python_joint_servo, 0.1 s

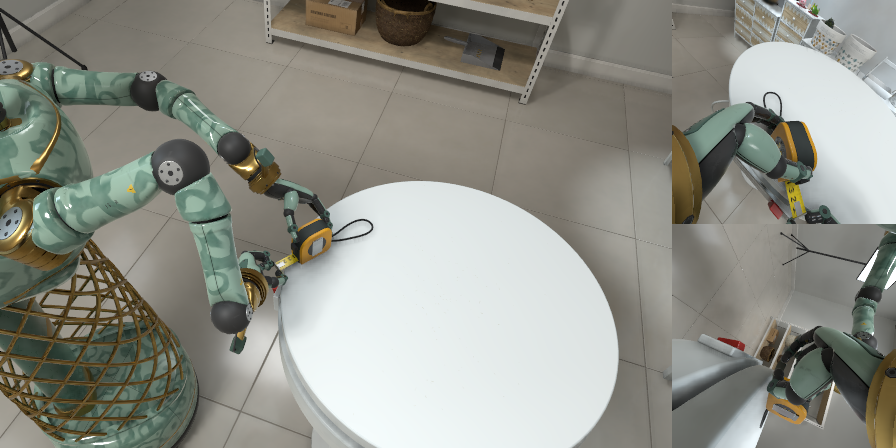R joints 121 10 -43 112 -85 94 -52, 397 -246 122, 82 17 -55, -20 98 0, 6, tips 15 26 91, 16 52 92, 6 37 53. L joints 87 -13 85 56 64 36 -55, 469 -226 159, -5 -88 -47, -91 -15 38, 62, tips 15 -2 105, 19 -74 106, 5 -79 105. Torso joints 543. Camera 219 -744 847, 33 57 -75, 90 -44 6
right.servo_j([2.116, 0.172, -0.748, 1.954, -1.492, 1.635, -0.903])
right.gripper.move(0.006)
right.move_thumb(0.015, 0.026, 0.091)
right.move_index(0.016, 0.052, 0.092)
right.move_middle(0.006, 0.037, 0.053)
left.servo_j([1.524, -0.233, 1.481, 0.979, 1.120, 0.631, -0.960])
left.gripper.move(0.062)
left.move_thumb(0.015, -0.002, 0.105)
left.move_index(0.019, -0.074, 0.106)
left.move_middle(0.005, -0.079, 0.105)
torso.move(0.543)

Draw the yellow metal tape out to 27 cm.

right.servo_j([2.129, 0.225, -0.828, 2.084, -1.586, 1.689, -1.059])
right.gripper.move(0.000)
right.move_thumb(0.016, 0.039, 0.084)
right.move_index(0.018, 0.038, 0.083)
right.move_middle(0.006, 0.038, 0.053)
left.servo_j([1.518, -0.235, 1.481, 0.969, 1.135, 0.631, -0.977])
left.gripper.move(0.047)
left.move_thumb(0.015, -0.037, 0.099)
left.move_index(0.018, -0.055, 0.104)
left.move_middle(0.004, -0.067, 0.104)
